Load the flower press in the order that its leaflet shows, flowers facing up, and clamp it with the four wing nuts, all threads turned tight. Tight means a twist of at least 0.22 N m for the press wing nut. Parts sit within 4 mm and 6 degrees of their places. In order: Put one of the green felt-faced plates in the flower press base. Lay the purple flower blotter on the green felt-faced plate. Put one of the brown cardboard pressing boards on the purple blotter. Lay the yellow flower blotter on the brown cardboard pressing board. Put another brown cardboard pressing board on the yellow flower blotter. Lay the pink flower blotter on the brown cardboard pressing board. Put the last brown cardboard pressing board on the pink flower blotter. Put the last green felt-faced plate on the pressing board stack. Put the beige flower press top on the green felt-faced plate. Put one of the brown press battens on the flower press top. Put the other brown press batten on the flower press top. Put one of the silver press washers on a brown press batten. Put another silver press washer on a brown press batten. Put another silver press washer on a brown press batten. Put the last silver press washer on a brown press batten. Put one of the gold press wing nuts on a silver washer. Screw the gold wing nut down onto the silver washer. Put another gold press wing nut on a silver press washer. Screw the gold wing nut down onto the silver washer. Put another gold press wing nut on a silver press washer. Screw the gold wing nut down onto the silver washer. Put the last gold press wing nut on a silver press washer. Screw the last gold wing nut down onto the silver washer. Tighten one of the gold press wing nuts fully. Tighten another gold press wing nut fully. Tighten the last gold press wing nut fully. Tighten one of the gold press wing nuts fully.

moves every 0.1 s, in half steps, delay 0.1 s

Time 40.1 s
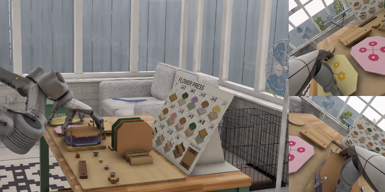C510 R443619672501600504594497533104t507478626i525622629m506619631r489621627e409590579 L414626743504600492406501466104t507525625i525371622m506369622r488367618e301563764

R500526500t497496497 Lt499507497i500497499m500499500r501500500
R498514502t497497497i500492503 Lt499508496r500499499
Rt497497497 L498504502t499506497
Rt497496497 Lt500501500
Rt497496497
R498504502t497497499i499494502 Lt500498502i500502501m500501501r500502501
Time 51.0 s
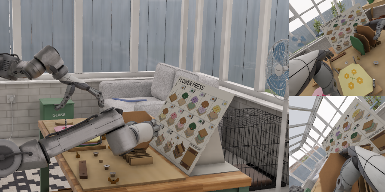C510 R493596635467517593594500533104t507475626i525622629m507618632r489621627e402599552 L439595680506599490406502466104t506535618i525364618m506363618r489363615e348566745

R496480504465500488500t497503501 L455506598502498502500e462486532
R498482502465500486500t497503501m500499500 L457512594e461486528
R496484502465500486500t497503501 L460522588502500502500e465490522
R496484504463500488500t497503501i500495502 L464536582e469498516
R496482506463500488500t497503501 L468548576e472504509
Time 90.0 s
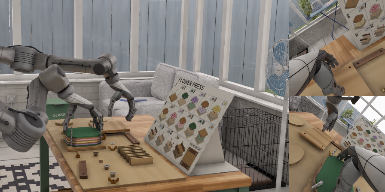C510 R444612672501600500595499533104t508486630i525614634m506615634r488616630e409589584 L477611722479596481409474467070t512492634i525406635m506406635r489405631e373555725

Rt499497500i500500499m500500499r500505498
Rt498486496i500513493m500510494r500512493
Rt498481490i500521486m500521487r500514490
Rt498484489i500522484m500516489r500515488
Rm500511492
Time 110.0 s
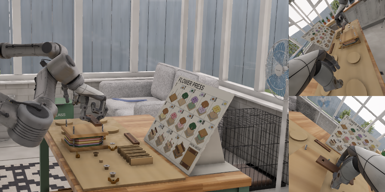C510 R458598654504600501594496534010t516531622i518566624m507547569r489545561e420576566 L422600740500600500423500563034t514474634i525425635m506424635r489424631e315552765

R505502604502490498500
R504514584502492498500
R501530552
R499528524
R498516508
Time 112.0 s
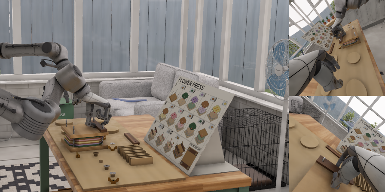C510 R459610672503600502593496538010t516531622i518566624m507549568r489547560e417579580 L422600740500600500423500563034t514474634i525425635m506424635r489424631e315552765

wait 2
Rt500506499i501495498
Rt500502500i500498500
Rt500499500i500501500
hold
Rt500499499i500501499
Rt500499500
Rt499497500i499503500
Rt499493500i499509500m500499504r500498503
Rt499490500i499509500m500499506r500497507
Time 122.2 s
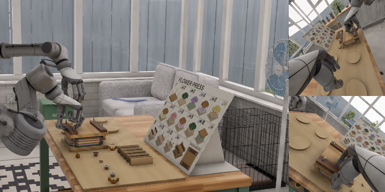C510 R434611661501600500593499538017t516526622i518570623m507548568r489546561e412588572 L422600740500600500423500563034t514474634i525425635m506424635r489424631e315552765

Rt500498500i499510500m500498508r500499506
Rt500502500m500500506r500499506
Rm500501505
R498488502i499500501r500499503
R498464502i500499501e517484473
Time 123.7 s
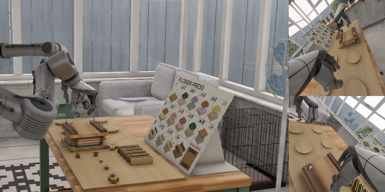C510 R448598666501600500565500576022t515524622i517577623m507547580r489544571e422573567 L422600740500600500423500563034t514474634i525425635m506424635r489424631e315552765

R537502512504462500500
R537502512502464500500
R537502514502464498500
R537502514502462500500
R537502512502462500500
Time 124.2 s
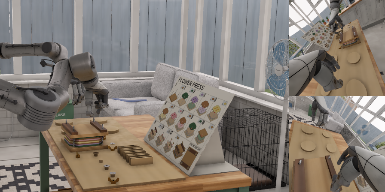C510 R458598669501600501535499594022t515524622i517577623m507547580r489544571e426565567 L422600740500600500423500563034t514474634i525425635m506424635r489424631e315552765

R537502512504464500500
R535500514502464500500
R535500514502464500500
R535504514502464500500
R537512512500464500500
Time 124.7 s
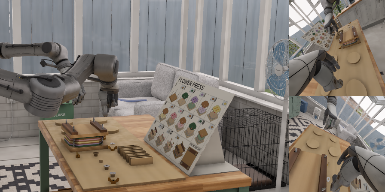C510 R468598673500600503500497600022t515524622i517577623m507547580r489544571e427557576 L422600740500600500423500563034t514474634i525425635m506424635r489424631e315552765

R527528511500470500500
R512550507500484498500
R502566504
R498570500500500498500
R496566500
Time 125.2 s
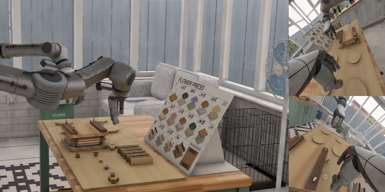C510 R474610674499600503483497598022t515524622i517577623m507547580r489544571e425560585 L422600740500600500423500563034t514474634i525425635m506424635r489424631e315552765

R498560500
R498542502
hold
hold
R496500500
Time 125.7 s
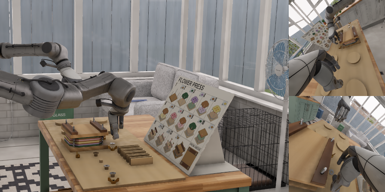C510 R474620675499600503483497598022t515524622i517577623m507547580r489544571e423564587 L422600740500600500423500563034t514474634i525425635m506424635r489424631e315552765

R496500500500500500500
hold
R498502502t500501500i500498500
R498516500t501504500i501496500
R498528500t500505500i501495499m500500499r500500499
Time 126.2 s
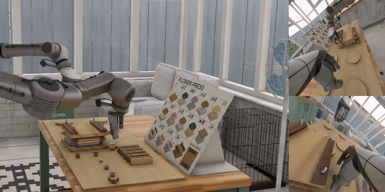C510 R474621674499600504483496598021t515525622i517576623m507547580r489544571e423564587 L422600740500600500423500563034t514474634i525425635m506424635r489424631e315552765

R496528500t500500501i500499500m499500500r500500501
R496520502t500500501i499500500r500500501
R496516502t501506498i501494498m500500499r500500499
R496514500t500502499i500499500m500500501r500500499
Rm500500501
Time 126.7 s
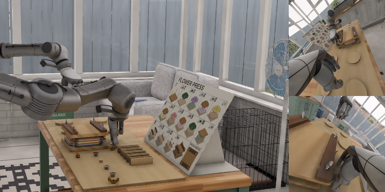C510 R473627674499600504482496598012t516530621i518570622m507547579r489544571e421566589 L422600740500600500423500563034t514474634i525425635m506424635r489424631e315552765

R498504500r500500501
Rt499498501i499502501
Rt499497501i499503501
Rt499497502
R498506500i499503502
R498508500t499496502
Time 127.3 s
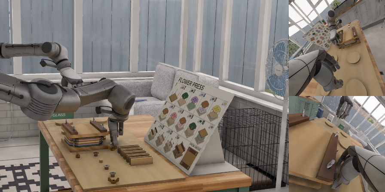C510 R473627674499600504483496598013t516530621i518572623m507547580r489544572e421566589 L422600740500600500423500563034t514474634i525425635m506424635r489424631e315552765

hold
Ri499503501
hold
Rt499495502
Rt500499502i500500501
R498508500t500503501i500496501
Rt501504501
R498508500t501505500i501495500
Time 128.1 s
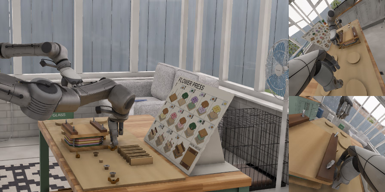C510 R473627674499600504483496598012t516531622i518571624m507547580r489544572e421566589 L422600740500600500423500563034t514474634i525425635m506424635r489424631e315552765

Rt501505500i501494500
Rt501505500
Rt501505500i501494500
R498508496t501505500i501494500
R498500496t501505500e509496478
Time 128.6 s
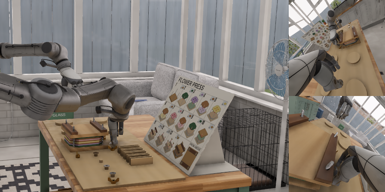C510 R474627675499600504483496598003t518539622i518569625m506547580r489544572e421566589 L422600740500600500423500563034t514474634i525425635m506424635r489424631e315552765

R498492496t501505500i501493499e513492475
R498474498t500501500i500498499
R496458502t500504498i500495497m500500498r500500498
R494440502t500505497m500500496r500500497
R496426502t501506498i501494498r500500497
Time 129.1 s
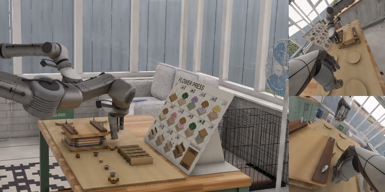C510 R474618674500600504483496598001t518540623i518566624m507547578r489544570e424562585 L422600740500600500423500563034t514474634i525425635m506424635r489424631e315552765

R496420500i501494498m500500497r500500497
R496422498m500500497r500500497
R487434483500506502500
R476450463498514502500m500500497r500501497
R463476444498520500500e512510385
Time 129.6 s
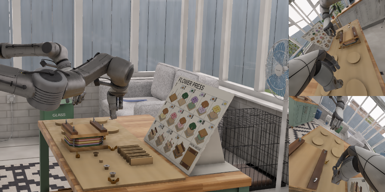C510 R471599670500600503488497599001t518540623i518566625m507547574r489544565e428556576 L422600741500600499423500563034t514474634i525425635m506424635r489424631e315552765

R457500434498524500500
R468522454498516502500
R485534481498506502500
R494528500498502502500
R496514504
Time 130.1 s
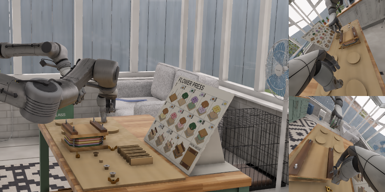C510 R465603660500600502500498600001t518540623i518566625m507547572r489545564e427561561 L422600740500600500423500563034t514474634i525425635m506424635r489424631e315552765

hold
hold
hold
hold
R496500502
hold
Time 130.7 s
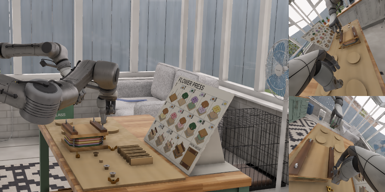C510 R465603660500600502500498600001t518540623i518566625m507547572r489545564e427561561 L422600740500600500423500563034t514474634i525425635m506424635r489424631e315552765

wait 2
R498502500496500500500
R500506500492500498500
R500508500490500499500
R498510500
R498516500496500500500
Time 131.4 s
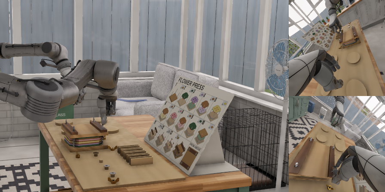C510 R466603660500600497500503600000t518540623i518566625m507547572r489545564e428560563 L422600740500600500423500563034t514474634i525425635m506424635r489424631e315552765

R498524500
R496528500
R496522502
Rt500503499i500498499
R496504502t500503499
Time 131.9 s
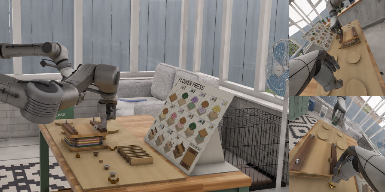C510 R466608659500600496500504600000t518543622i519561622m507547572r489545564e427562563 L423600740500600500423500563034t514474634i525425635m506424635r489424631e315552765

hold
Rm500501499
Ri500499500
Rt500501500m500500501
Rt500499500i500501500m500499501
hold
Rt500499500i500502500
Rt500499500
Rt499496500i499504500
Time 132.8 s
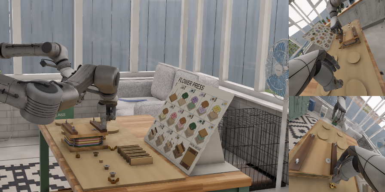C510 R466608659500600496500504600000t518542622i519562622m507547572r489545564e427562563 L422600740500600500423500563034t514474634i525425635m506424635r489424631e315552765

Rt498490500i498509501m500500502r500499502
Rt498485500i498515501m500500505r500499504
Rt498489500i497515501m500500505r500499505
Rt499495501i498513502m500500505r500500505
Ri498509502
